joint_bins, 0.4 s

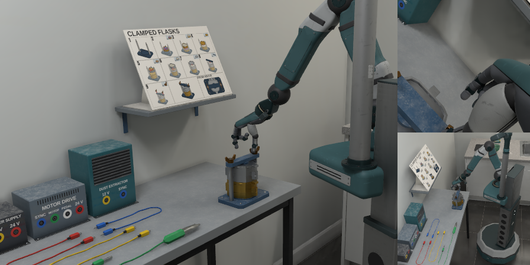R joints -32 14 136 -12 0, 436 256 176, 7 4 -100, 84 54 8, 36, tips 15 10 125, 15 78 125, 6 44 74. Torso joints 699. Base. Camera -972 971 615, 91 -35 -23, -37 -93 -4

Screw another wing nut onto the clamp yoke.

130 132 120 133 128 70 127 131 128 128 128 128 128 128 128 128 128 128 128
